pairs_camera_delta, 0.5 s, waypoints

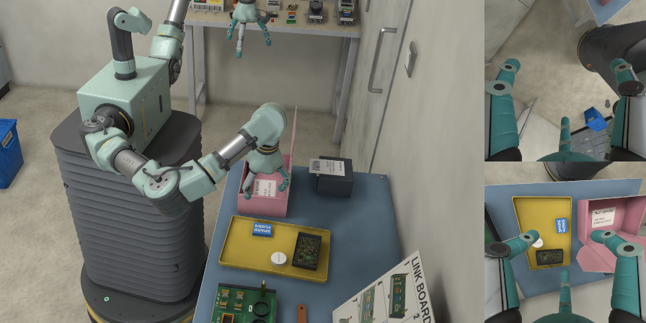R 51 58 1283, -5 63 77, 66 -55 50, 90, tips 0 -54 147, 45 26 147, -46 27 147. L 12 -404 1647, -3 78 62, -28 59 -76, 142, tips 0 82 147, 71 -41 147, -71 -41 147. Base. Camera 1055, 3 -78 -62

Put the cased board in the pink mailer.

R: position x=+111 y=+32 z=-28 rotation rx=-5.6 ry=-9.8 rz=-10.9 grip=+1 thumb thumb_x=+0 thumb_y=-1 thumb_z=+0 index index_x=+0 index_y=+0 index_z=-1 middle middle_x=+0 middle_y=+0 middle_z=+0 | L: position x=+0 y=+0 z=+0 rotation rx=-0.1 ry=-0.1 rz=+0.1 | base forward=+0 left=+0 turn_left=+0.0
